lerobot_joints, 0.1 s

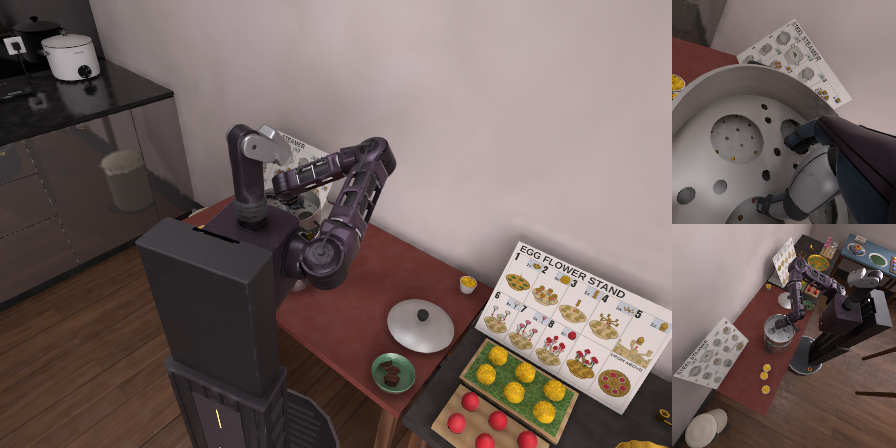R joints 114 6 -111 123 61 -71 109, 395 101 243, 1 -1 -100, 96 29 0, 45, tips 13 9 104, 19 68 105, 5 65 104, -8 35 48, -18 34 43. Torso joints 651. Base. Camera -544 -418 1044, 74 28 -61, 39 -92 4
{"j1.pos": 113.5, "j2.pos": 6.0, "j3.pos": -111.2, "j4.pos": 123.4, "j5.pos": 61.4, "j6.pos": -70.6, "j7.pos": 109.4, "grip.pos": 56, "thumb_x.pos": 13.0, "thumb_y.pos": 8.9, "thumb_z.pos": 104.4, "index_x.pos": 19.0, "index_y.pos": 68.1, "index_z.pos": 104.9, "middle_x.pos": 5.2, "middle_y.pos": 64.8, "middle_z.pos": 104.4, "ring_x.pos": -8.1, "ring_y.pos": 34.7, "ring_z.pos": 47.5, "little_x.pos": -18.1, "little_y.pos": 34.1, "little_z.pos": 43.3, "t1.pos": 651.2, "forward.pos": 0.0, "left.pos": 0.0, "turn_left.pos": 0.0}

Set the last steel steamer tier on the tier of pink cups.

{"j1.pos": 113.2, "j2.pos": 5.2, "j3.pos": -111.3, "j4.pos": 123.3, "j5.pos": 60.9, "j6.pos": -70.8, "j7.pos": 110.2, "grip.pos": 37, "thumb_x.pos": 15.0, "thumb_y.pos": 38.4, "thumb_z.pos": 98.3, "index_x.pos": 18.3, "index_y.pos": 51.3, "index_z.pos": 102.5, "middle_x.pos": 4.5, "middle_y.pos": 52.5, "middle_z.pos": 101.7, "ring_x.pos": -8.2, "ring_y.pos": 34.4, "ring_z.pos": 48.1, "little_x.pos": -17.9, "little_y.pos": 34.2, "little_z.pos": 43.3, "t1.pos": 651.4, "forward.pos": 0.1, "left.pos": -0.1, "turn_left.pos": 0.0}
